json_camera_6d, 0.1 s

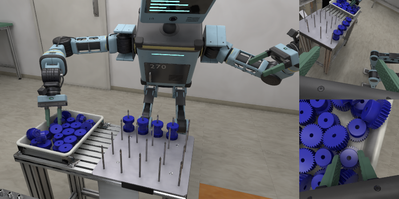R -413 103 929, 7 100 -5, -98 6 -19, 33. L 427 -129 842, -88 42 22, -3 -52 85, 110. Base. Camera 555, 3 -90 -44
{"right": {"position": [-0.413, 0.103, 0.929], "rotation": [0.183, -0.065, -0.981, -0.980, 0.064, -0.187], "gripper": 0.033}, "left": {"position": [0.427, -0.129, 0.842], "rotation": [-0.473, -0.746, -0.468, -0.029, -0.518, 0.855], "gripper": 0.110}, "base": [0.000, 0.000, 0.000]}

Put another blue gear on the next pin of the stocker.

{"right": {"position": [-0.414, 0.084, 0.915], "rotation": [0.179, -0.066, -0.982, -0.981, 0.062, -0.183], "gripper": 0.001}, "left": {"position": [0.427, -0.129, 0.842], "rotation": [-0.473, -0.746, -0.468, -0.029, -0.518, 0.855], "gripper": 0.110}, "base": [0.000, 0.000, 0.000]}
